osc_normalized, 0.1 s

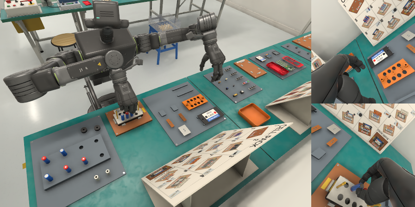R 523 -52 68, -1 -1 -100, 100 0 -1, 3, tips 15 33 124, 16 57 126, 7 45 63, -10 42 56, -22 42 51. L 553 339 147, 0 0 -100, -100 0 0, 73, tips 15 -3 124, 24 -91 125, 6 -91 125, -10 -41 66, -21 -39 60. Base. Camera 960 -217 639, -55 37 -75, 50 86 5

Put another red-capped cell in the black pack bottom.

[0.001, 0.001, -0.019, 0.000, 0.000, 0.000, 1.00, 0.000, 0.000, 0.000, 0.000, 0.000, 0.000, 0.000, 0.000, 0.000, 0.000, 0.000, 0.000, 0.000, 0.000, 0.000, 0.000, 0.000, 0.000, 0.000, 0.000, 0.000, -0.53, 0.000, 0.000, 0.000, 0.000, 0.000, 0.000, 0.000, 0.000, 0.000, 0.000, 0.000, 0.000, 0.000, 0.000, 0.000, 0.000, 0.000, 0.000]
